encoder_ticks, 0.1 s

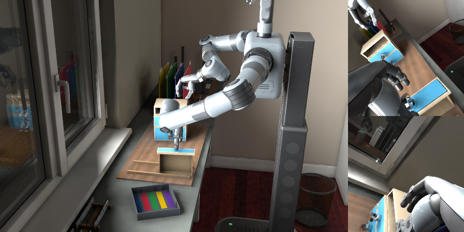R joints 67 49 -93 144 20 -115 126, 417 -62 276, 24 -8 -97, 91 -33 25, 24, tips 17 26 123, 25 67 125, 6 67 124, -13 40 66. L joints 17 87 -48 107 -59 50 97, 391 246 164, -3 1 -100, -8 100 1, 55, tips 17 -11 124, 27 -83 124, 6 -82 125, -13 -41 66. Torso joints 719. Base. Camera 99 1905 967, 17 -91 -37, -98 -18 1
2808,2600,988,3688,2271,743,3485,24,17,26,123,25,67,125,6,67,124,-13,40,66,2244,3042,1504,3269,1372,2615,3146,55,17,-11,124,27,-83,124,6,-82,125,-13,-41,66,719,0,0,2048

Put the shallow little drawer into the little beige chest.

2805,2598,987,3684,2264,743,3482,25,16,26,123,26,66,125,6,68,124,-13,40,66,2245,3040,1503,3267,1370,2615,3147,54,17,-11,124,27,-83,124,6,-82,125,-13,-40,66,720,0,0,2048
